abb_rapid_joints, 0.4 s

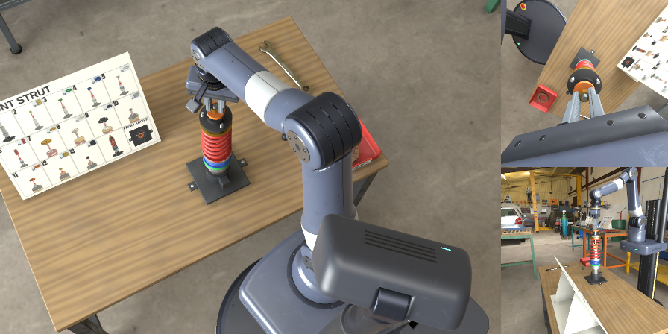R joints 4 25 86 0 69 47, 487 -28 407, 0 -1 -100, 77 64 0, 18. Torso joints 541. Base. Camera -39 360 1584, 28 -28 -92, -64 -77 4
MoveAbsJ [3.7,24.6,86.5,-0.3,68.9,46.6], vmax, fine, tool0;
g_MoveTo 17.9;
Set_torso [540.9];
Set_base [0.0,0.0,0.0];

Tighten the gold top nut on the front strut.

MoveAbsJ [3.6,24.5,86.8,0.0,68.5,100.1], vmax, fine, tool0;
g_MoveTo 0.0;
Set_base [0.0,0.1,0.0];
